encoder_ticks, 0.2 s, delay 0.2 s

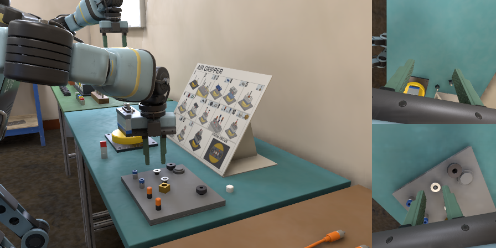R joints 115 55 -106 104 87 -75 -32, 487 -301 57, 1 0 -100, 99 -14 1, 30. L joints 127 65 -77 106 -77 111 -36, 441 362 304, 0 0 -100, 99 17 0, 68. Torso joints 434. Base. Camera 359 -1083 381, 25 93 -28, 96 -27 -1
3357,2672,838,3235,3034,1196,1681,30,3489,2784,1168,3255,1171,3315,1643,68,434,0,0,2048

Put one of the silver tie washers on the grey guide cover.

3327,2662,833,3215,3014,1222,1677,30,3489,2785,1168,3256,1171,3315,1643,68,434,0,0,2048
